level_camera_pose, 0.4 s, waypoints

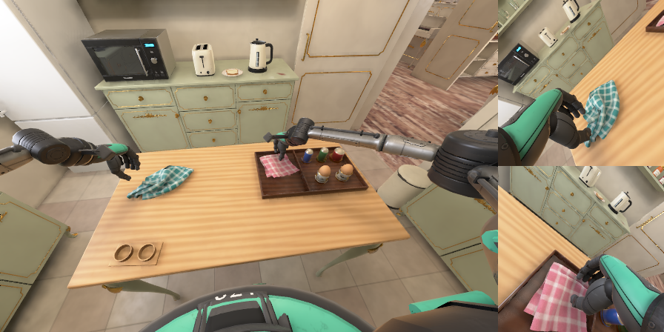R 131 492 523, 0 100 2, -16 -2 99, 33, tips 15 23 125, 21 70 125, 4 73 126, -12 71 122, -28 72 109. L -383 413 353, 1 100 -1, -9 -1 -100, 29, tips 15 -25 124, 21 -68 125, 4 -69 125, -12 -68 121, -28 -70 109. Base. Head -8 46. Camera 566, 0 74 68, 100 0 0
R533623381500600502484498599033t500500500i500500500m500500500r500500500l500500500 L404603338501600499491499400029t500500500i500500500m500500500r500500500l500500500 B500500500 E500500

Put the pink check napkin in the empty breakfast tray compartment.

R534626352486587547477451584032t500499500m500498500 L404603338500600499491499400028
